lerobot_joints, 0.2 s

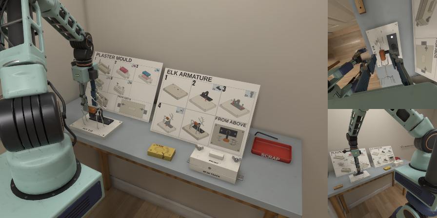R joints -55 44 -27 92 24 50 105, 470 318 130, 0 0 -100, 100 7 0, 46. Torso joints 417. Camera -207 -438 636, 77 43 -48, 50 -87 2
{"j1.pos": -54.7, "j2.pos": 43.7, "j3.pos": -26.8, "j4.pos": 92.0, "j5.pos": 23.9, "j6.pos": 49.8, "j7.pos": 104.6, "grip.pos": 33, "t1.pos": 416.8}

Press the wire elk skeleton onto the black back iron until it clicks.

{"j1.pos": -55.7, "j2.pos": 40.3, "j3.pos": -28.2, "j4.pos": 91.2, "j5.pos": 22.1, "j6.pos": 53.9, "j7.pos": 105.9, "grip.pos": 33, "t1.pos": 416.8}
